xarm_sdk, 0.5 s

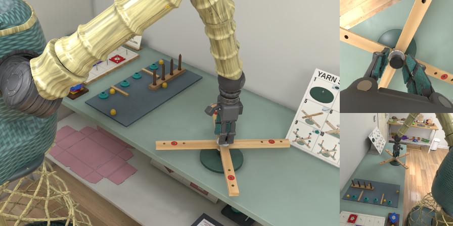R 650 -385 117, -1 0 -100, 45 89 0, 45. Base. Camera -237 -1224 1109, 49 63 -60, 80 -60 2
arm.set_servo_cartesian([649.7, -385.4, 116.9, -180.0, -0.3, 153.4])
arm.set_gripper_position(338)
base.move(0.0, 0.0, 0.0)

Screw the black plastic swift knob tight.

arm.set_servo_cartesian([649.7, -384.6, 116.8, -180.1, -0.3, 220.4])
